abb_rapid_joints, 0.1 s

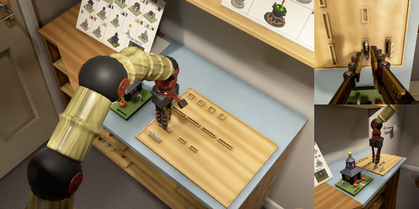R joints 11 27 30 79 0 43 -75, 656 -118 74, 1 0 -100, -90 43 -1, 18. Torso joints 248. Base. Camera -185 -347 1305, 58 18 -80, 29 -96 0
MoveAbsJ [10.8,27.5,29.5,79.2,0.2,43.0,-75.5], vmax, fine, tool0;
g_MoveTo 17.9;
Set_torso [247.9];
Set_base [0.0,0.0,0.0];

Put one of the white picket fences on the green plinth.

MoveAbsJ [10.9,27.8,29.7,79.1,0.2,42.6,-75.5], vmax, fine, tool0;
